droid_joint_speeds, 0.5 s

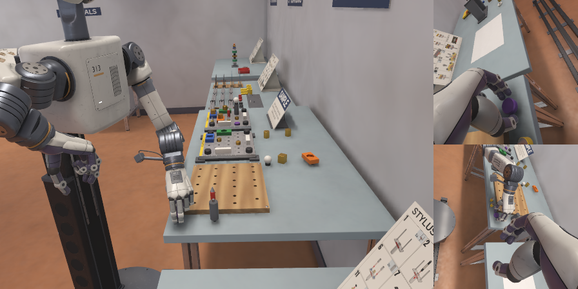R joints 62 113 -65 125 133 -67 -71, 295 -381 254, 0 1 -100, 26 97 0, 39, tips 15 20 124, 24 74 126, 6 74 125, -10 40 66, -22 39 59. L joints 20 7 -58 107 18 -74 5, 380 -116 7, 0 0 -100, -53 85 0, 35, tips 15 -23 124, 24 -73 125, 7 -73 125, -10 -40 66, -21 -39 59. Torso joints 792. Base. Camera 792 -872 589, -31 87 -39, 95 31 -5

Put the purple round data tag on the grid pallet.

[0.00, 0.00, 0.00, 0.00, 0.00, 0.00, 0.00, 0.59, 0.000, 0.000, 0.000, 0.000, 0.000, 0.000, 0.000, 0.000, 0.000, 0.000, 0.000, 0.000, 0.000, 0.000, 0.000, 0.00, 0.00, 0.00, 0.00, 0.00, 0.00, 0.00, 0.91, 0.002, -0.042, -0.009, -0.001, 0.022, -0.004, -0.001, 0.021, -0.006, 0.000, 0.000, -0.007, 0.002, 0.001, -0.006, 0.000, 0.000, 0.000, 0.000]
